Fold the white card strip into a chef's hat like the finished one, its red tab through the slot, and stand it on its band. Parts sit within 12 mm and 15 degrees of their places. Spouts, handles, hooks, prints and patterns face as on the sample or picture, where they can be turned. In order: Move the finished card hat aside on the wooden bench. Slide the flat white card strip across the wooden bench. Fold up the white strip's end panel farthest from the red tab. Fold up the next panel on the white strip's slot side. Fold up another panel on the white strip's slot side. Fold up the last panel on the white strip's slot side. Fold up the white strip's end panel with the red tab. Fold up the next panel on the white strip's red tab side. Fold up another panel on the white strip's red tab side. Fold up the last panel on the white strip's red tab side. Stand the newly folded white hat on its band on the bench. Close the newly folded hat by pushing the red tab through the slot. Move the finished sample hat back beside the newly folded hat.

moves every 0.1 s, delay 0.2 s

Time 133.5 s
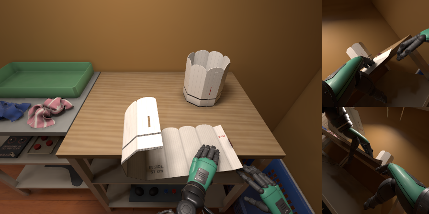C542 R574648309462559571472419552096t515488623i521605625m504606626r487607622l472605602e572600199 L543636323534573559463568437096t515512623i521394624m504393625r487393621l472396602e438605252 E500536

Li500513503m501507501
L499506500
Li500513503
Li500514503
hold
hold
Lm500506500
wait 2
Lm500505501
hold
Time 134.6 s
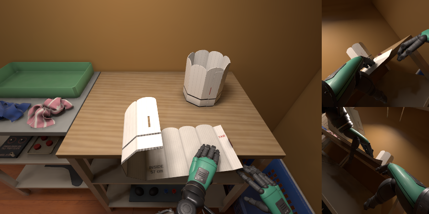C542 R574648309462559571472419552096t515488623i521605625m504606626r487607622l472605602e572600199 L543636323534573559464568437096t515512623i521396624m504394625r487393621l472396602e438605252 E500536

hold
Lm500505501
hold
hold
Lm500504501
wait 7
Li499514503m500504501
hold
hold
hold
hold
Lm501503501
hold
hold
Li500514503
hold
hold
L500506501i500512503
L500506504
L501507506i500513503
L502507508
L502507509
L501507508
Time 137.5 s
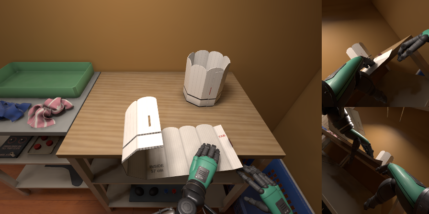C542 R574648309462559572472419552096t515488623i521605625m504606626r487607622l472605602e572600199 L544636325535573559464569437096t515512623i521397625m504395626r487393621l472396602e438604253 E500536

L500507506m500501500
hold
Lm499500500
hold
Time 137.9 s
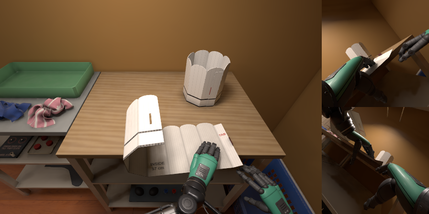C542 R574648309462559572472419552096t515488623i521605625m504606626r487607622l472605602e572600199 L545636326535573559463569437096t515512623i521398625m505395625r487393621l472396602e439604254 E500536

hold
Lm500499500
hold
R500500501
R498491505 L499508503i499512503
R496480510
R497476509 Li499512502
R499479505
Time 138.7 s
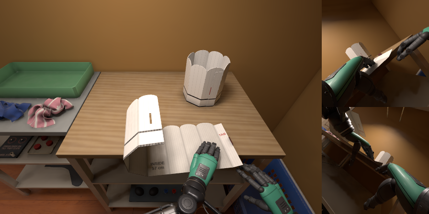C542 R573645310462559572472419552096t515488623i521605625m504606626r487607622l472605602e572600199 L545636326535573559463569437096t515512623i521397625m504393625r487393621l472396602e439604254 E500536

R499483511
R495487522e508502509
R491489529i500502499e508504515 Li499512503
R489492528e505505516
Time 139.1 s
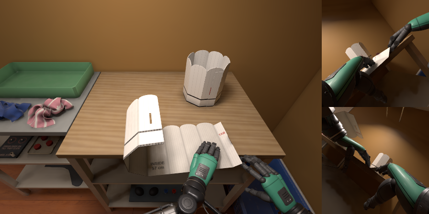C542 R572637315462559571473419552096t515488623i521604625m504606626r487607622l472605602e573599197 L545636327535573559463569437096t515512623i521397624m504393625r487393621l472396602e439604254 E500536

R487493519i500504499
R486495507 Li499512503m500501500
R488497501i501507498 Li499513503
R491499499
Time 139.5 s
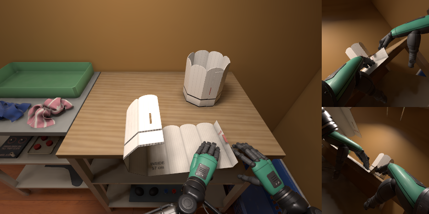C542 R567633324462559571473419552096t515488623i520603625m504606626r487607622l472605602e576601203 L544636326535573559463569437096t515512623i521397625m504393625r487393621l472396602e439604254 E500536

R495501500i502503499 Li499512503
Lm500502501
R504500501
R510500501
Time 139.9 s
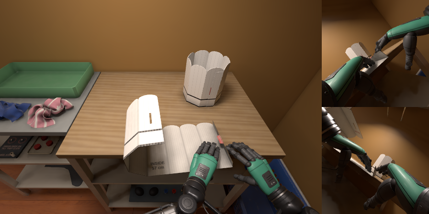C542 R564633323462559572473419552096t515488623i520607624m504606626r487607622l472605602e574601202 L545636327535573559463569437096t515512623i521396625m504393625r487393621l472396602e440604254 E500536

R515504495i502500500 Lm500502500
R517508486 L499506502
R515512476i501498501 L497493496e494498502
R513514470i501495502 L494477489e488498501
